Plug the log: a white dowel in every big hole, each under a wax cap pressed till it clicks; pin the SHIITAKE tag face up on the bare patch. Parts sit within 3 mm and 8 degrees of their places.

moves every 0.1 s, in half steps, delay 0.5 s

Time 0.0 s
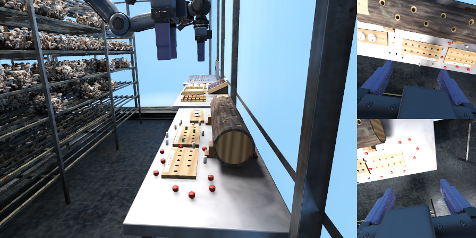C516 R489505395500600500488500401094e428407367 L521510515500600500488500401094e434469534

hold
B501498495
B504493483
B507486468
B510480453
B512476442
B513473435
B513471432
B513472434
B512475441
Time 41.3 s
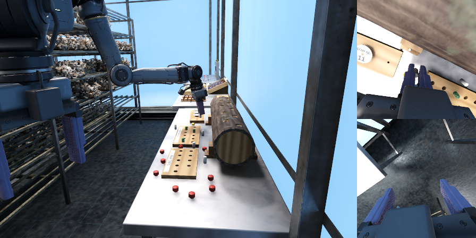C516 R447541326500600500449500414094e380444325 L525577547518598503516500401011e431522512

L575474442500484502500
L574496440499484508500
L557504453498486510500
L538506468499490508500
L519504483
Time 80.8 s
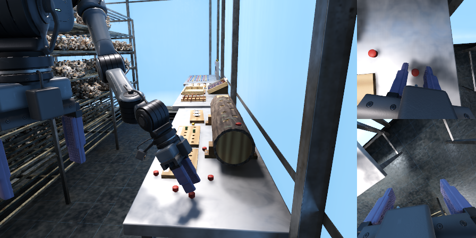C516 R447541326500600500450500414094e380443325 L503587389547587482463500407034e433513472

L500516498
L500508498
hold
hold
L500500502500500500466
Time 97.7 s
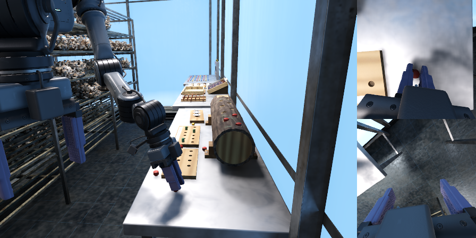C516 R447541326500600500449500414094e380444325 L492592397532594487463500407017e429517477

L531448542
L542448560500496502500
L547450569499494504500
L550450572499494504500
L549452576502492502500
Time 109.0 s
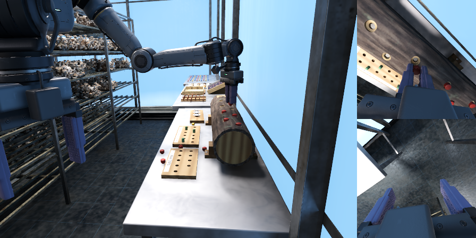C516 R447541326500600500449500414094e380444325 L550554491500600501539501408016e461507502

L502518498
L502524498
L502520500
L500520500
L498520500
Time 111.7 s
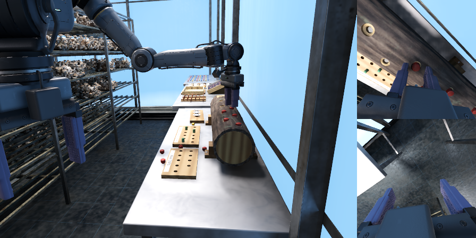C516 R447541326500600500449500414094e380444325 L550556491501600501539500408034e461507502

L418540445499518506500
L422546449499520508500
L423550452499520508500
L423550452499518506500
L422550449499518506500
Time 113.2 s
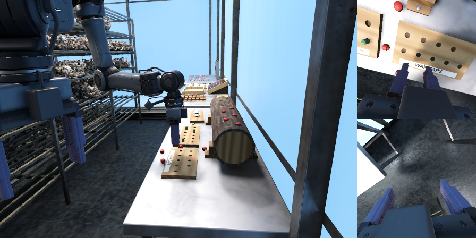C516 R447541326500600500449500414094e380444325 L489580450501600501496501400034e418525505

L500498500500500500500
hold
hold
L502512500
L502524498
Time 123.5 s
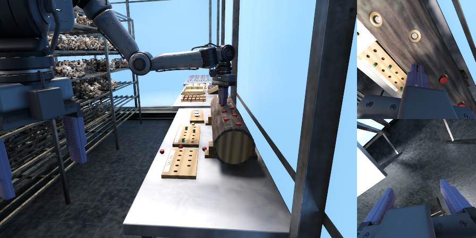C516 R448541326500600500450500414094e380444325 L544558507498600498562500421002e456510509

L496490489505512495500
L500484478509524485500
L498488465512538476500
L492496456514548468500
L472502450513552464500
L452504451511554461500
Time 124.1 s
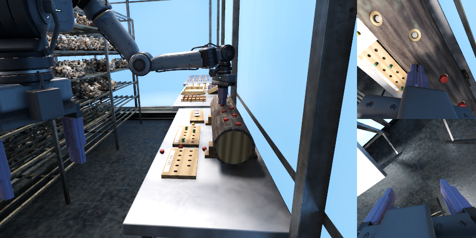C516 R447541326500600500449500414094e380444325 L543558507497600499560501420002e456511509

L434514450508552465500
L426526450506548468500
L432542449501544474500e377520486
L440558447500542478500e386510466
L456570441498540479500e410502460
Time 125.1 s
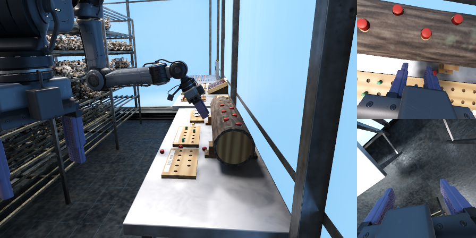C516 R447541326500600500449500414094e380443325 L521567481550586491479502402034e409526510

L507520485494518497500
hold
hold
L500500500
L500502500
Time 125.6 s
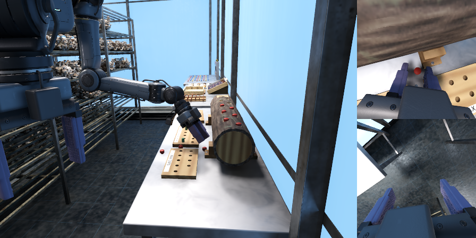C516 R447541326500600500449500414094e380444325 L519586466553578466444501417034e404526504

L503508496
L505516495
L505516497
L502516500
L500510500
hold
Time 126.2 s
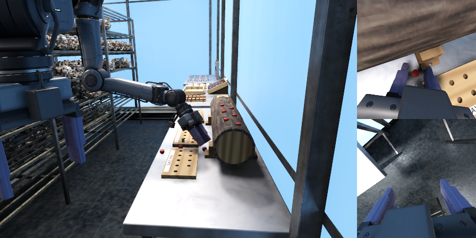C516 R447541326500600500449500414094e380444325 L520587465551577462440500420034e406526505

hold
L500500500500500498466
hold
hold
hold
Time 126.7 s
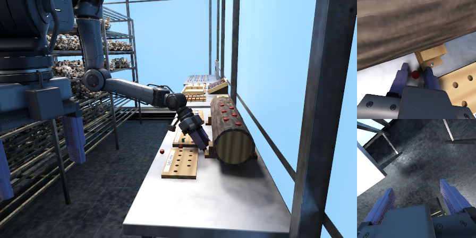C516 R447541326500600500449500414094e380444325 L520591464551577462440500420034e408526505

hold
hold
L500498500
L500480502
L497460506
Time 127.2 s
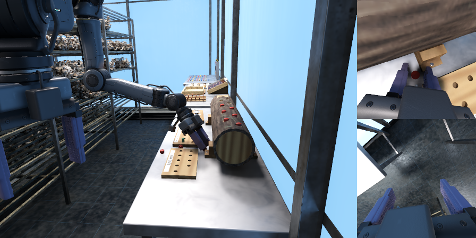C516 R447541326500600500449500414094e380444325 L521591464552576462440501420028e408526505

L494446523502496502500
L490436543504492503500
L495430560506488503500
L506428568508482501500e486500501
L525428567506478499500
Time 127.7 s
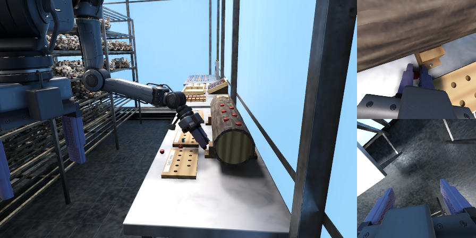C516 R447541326500600500449500414094e380444325 L520588465552576462440501420016e407526505

L539428564504476499500
L554430562502476498500
L563436558498478498500
L567444559496478497500
L570452563496480497500
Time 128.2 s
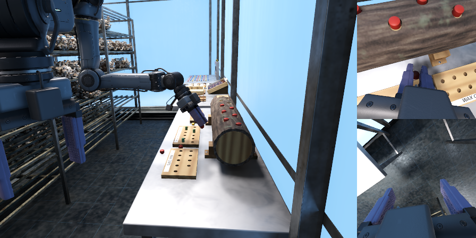C516 R447541326500600500450500414094e380444325 L520570479555579472450504414016e402526506

L571466570496480497500
L568480575496480497500
L561500580496482499500
L555514579496484499500
L542518562498488500500
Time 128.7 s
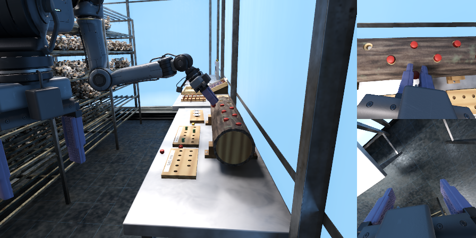C516 R447541326500600500449500414094e380444325 L536552496561578484470504405016e413526505

L527514543500492500500
L513508521500496500500
hold
L500500500
hold
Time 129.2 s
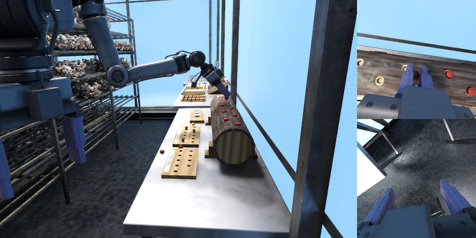C516 R447541326500600500449500414094e380444325 L553551516564577491486500401016e430523508

L500502500
L500512498
L503522496
L502524498
L500518498
L498518500
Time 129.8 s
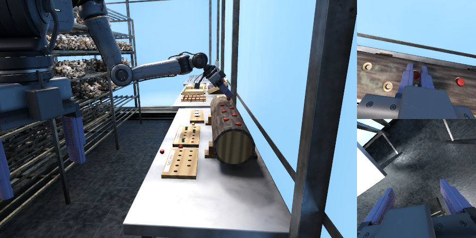C516 R447541326500600500449500414094e380444325 L556552520564577493488500401016e433522510

L498520500
L496518499
L496514499
L498506500
L498498500
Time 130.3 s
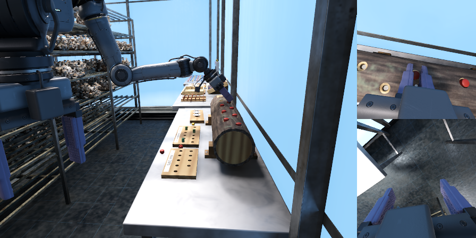C516 R447541326500600500449500414094e380444325 L556557520564576493488500401016e433522512

L498496500
hold
hold
L498494500500500500510
hold
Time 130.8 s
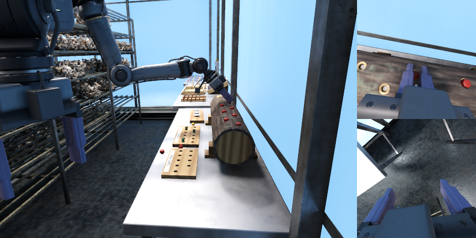C516 R447541326500600500449500414094e380444325 L556558520564576493488500401016e432522512

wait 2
L498498500500500502508
L493484495
L484470487499498504500
L457474468500496514500
L430486449500494522500
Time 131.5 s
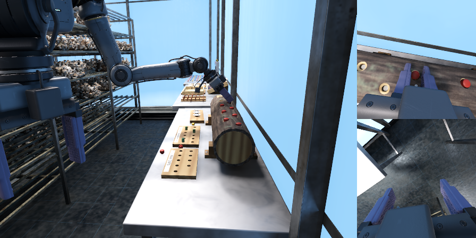C516 R447541326500600500449500414094e380444325 L556557520564576493488501401026e432522512

L414508438501494527500
L410526437499494526500
L411536439497496526500
L413542440497496526500
L415546440497496526500
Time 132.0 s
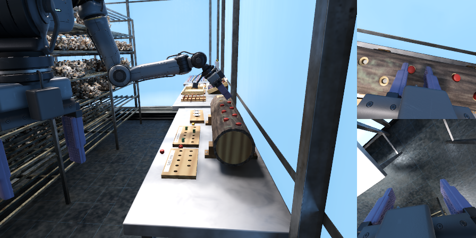C516 R447541326500600500449500414094e380444325 L551552516560580494490500401034e430523509

L415548440497494526500
L415548440498494524500
L417548443498494522500
L417548443498492522500
L419546441498492520500
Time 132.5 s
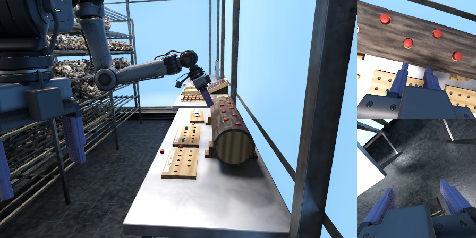C516 R447541326500600500449500414094e380444325 L527558500540592496495497400034e417525508

L419546441501492518500
L419546441503492519500
L421546441503490517500
L427544444504490513500
L439534455504492511500
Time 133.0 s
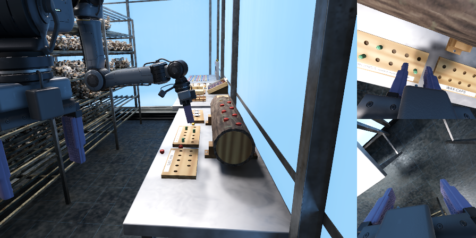C516 R447541326500600500449500414094e380444325 L504572483519598496502495400034e407526509

L459522468503496509500
L480512484
hold
hold
hold
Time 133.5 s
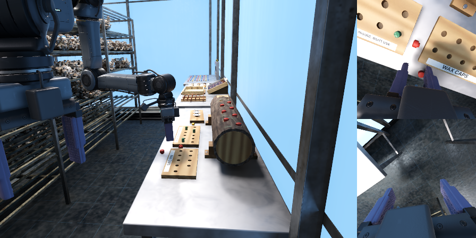C516 R447541326500600500449500414094e380444325 L482584467504600499512499401034e402526513

L500510498
L500522498500498500500
L500526498
L500522500
L500514500
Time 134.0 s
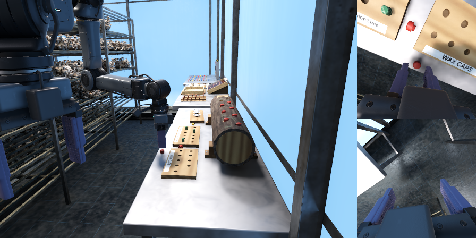C516 R447541326500600500450500414094e380444325 L477587463500600501514501401034e402526513

hold
hold
L500498500500500500466
hold
L500500500
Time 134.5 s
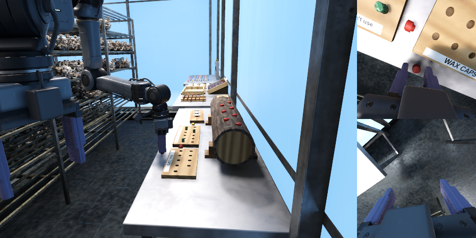C516 R447541326500600500449500414094e380444325 L477592463500600501515501401034e402526513

hold
hold
hold
L502496500
L502478500
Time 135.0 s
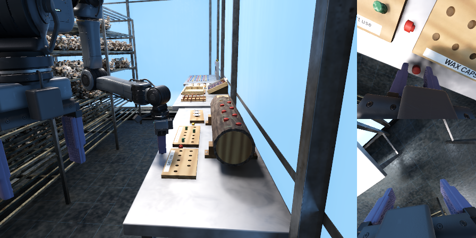C516 R447541326500600500449500414094e380444325 L477593463500600500515500401034e402526513

L507460505
L526452523502496500500
L551452544504492503500
L569452557506490503500
L574452562506490503500
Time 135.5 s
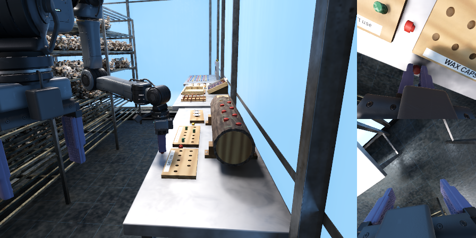C516 R447541326500600500449500414094e380444325 L477592463500600501515501401016e402526513

L574452566506490503500
L575454568506488501500
L575456568504488499500
L575456568504490499500
L577458569505490497500
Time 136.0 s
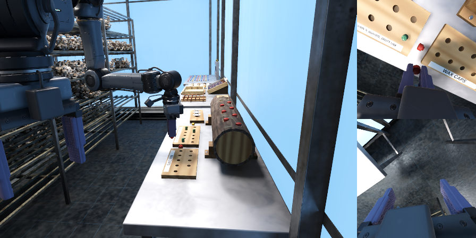C516 R447541326500600500449500414094e380444325 L489579473498600503520503402016e407526511

L579460569505488495500
L577462571503488494500
L576464575503490492500
L576466575503492492500
L576470576501492494500
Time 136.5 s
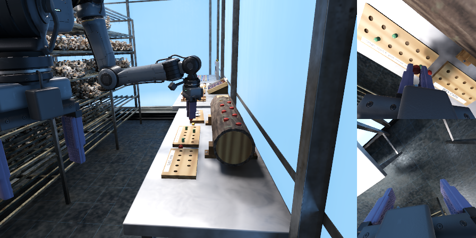C516 R447541326500600500449500414094e380444325 L509566492497600507530507405016e422525510

L573472578499494494500
L571474580499496496500
L566482583498498498500
L566488587496500499500
L560500588493502503500
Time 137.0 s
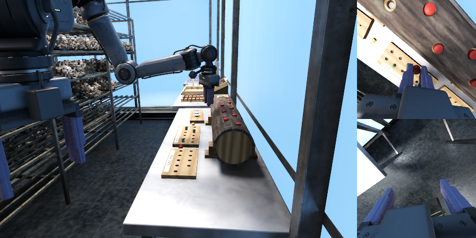C516 R447541326500600500449500414094e380444325 L531557512502600509540508409016e439520514

L554510587491504505500
L538512570491506505500
L526508549493504503500
L512506524
hold
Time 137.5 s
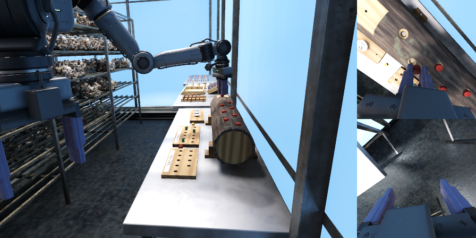C516 R447541326500600500449500414094e380444325 L550552535503600506542504409016e457509519

hold
hold
L500512498
L500524498
L500524498
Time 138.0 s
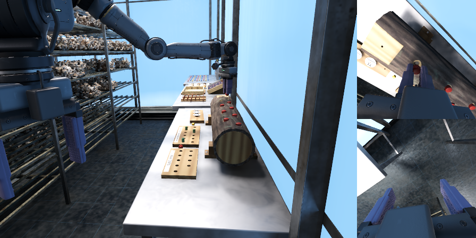C516 R447541326500600500450500414094e380444325 L558554549500600500539500408016e470496526

L502520500
L500518500
L498518500
L498516500
hold
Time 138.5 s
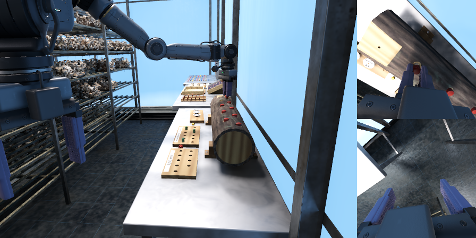C516 R447541326500600500449500414094e380444325 L557557548500600500539500408016e470496526

L496506499
L496498499
L500496500
hold
hold
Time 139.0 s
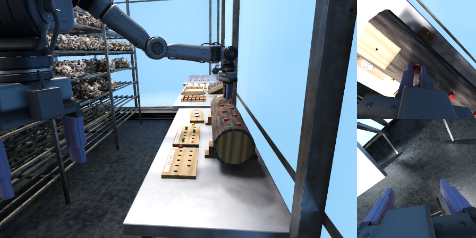C516 R447541326500600500449500414094e380444325 L558559549500600500539500408016e470495526

L500496500500500500510
hold
hold
hold
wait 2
L498498498500500500508
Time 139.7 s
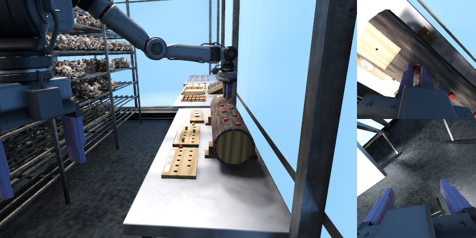C516 R447541326500600500449500414094e380444325 L558559549500600500539500408016e470496526

L495486493500498500500
L489474484500494502500
L471480458502484502500
L453492435502474500500
L439500422502468498500
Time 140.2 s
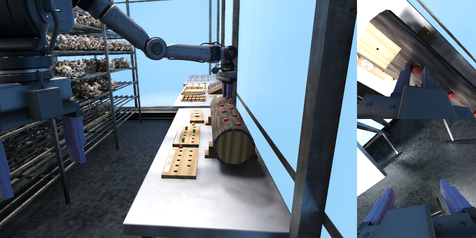C516 R447541326500600500449500414094e380444325 L558559549500600500539500408032e470496526

L437500422502466498500
L437504420502466500500
L437508420502466500500
L435514421502468500500
L437522422500470502500
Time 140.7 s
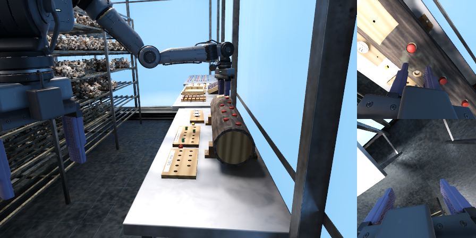C516 R447541326500600500449500414094e380444325 L550554538500600502552501415034e463504521

L438530424499470504500
L440534424499470504500
L440540426500472502500
L439544430498474502500
L439546430498474502500
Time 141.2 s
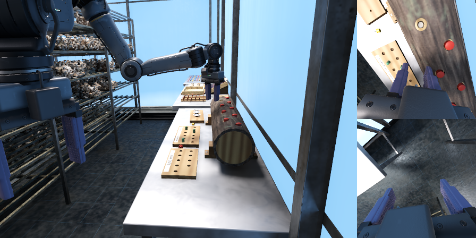C516 R447541326500600500449500414094e380444325 L532556516500600504576502436034e445517516

L441550433498474502500
L445552433498476500500
L444554435498478500500
L446556438498478498500
L448554440499478496500
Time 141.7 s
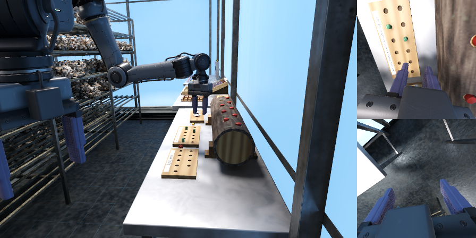C516 R447541326500600500449500414094e380444325 L515567496497600503591504459034e432522513

L460542452499482496500
L473528467498488498500
L489514484
hold
L500500502500500500500
